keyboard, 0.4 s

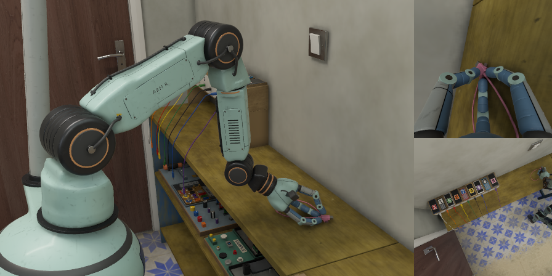R 266 682 1104, 83 55 -9, -55 83 6, 13, tips 0 -14 147, 13 7 147, -13 7 146. Base. Camera 1460, -2 37 93, 100 5 0

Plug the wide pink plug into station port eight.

> a2 f1
